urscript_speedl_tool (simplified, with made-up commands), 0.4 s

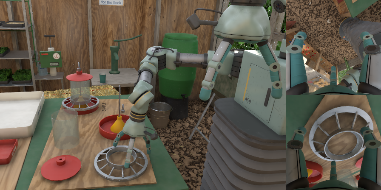R -23 567 784, -14 99 -6, -91 -15 -39, 142, tips 0 -82 147, 71 41 146, -71 41 147. L 183 149 442, 0 100 0, -15 0 99, 142, tips 0 82 147, 71 -41 147, -71 -41 147. Base. Camera 616, 2 37 93, 100 -5 0

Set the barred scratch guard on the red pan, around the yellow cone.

right: speedl(in_tool([0.000, -0.002, 0.011, 0.00, 0.00, 0.00]), a=5)
right: rq_move(0)
right: set_thumb([0.000, 0.000, 0.000])
right: set_index([0.000, 0.000, 0.000])
right: set_middle([0.000, 0.000, 0.000])
left: speedl(in_tool([0.000, 0.000, 0.000, 0.00, 0.00, 0.00]), a=5)
left: rq_move(0)
left: set_thumb([0.000, 0.000, 0.000])
left: set_index([0.000, 0.000, 0.000])
left: set_middle([0.000, 0.000, 0.000])
set_base([0.000, 0.000, 0.000])
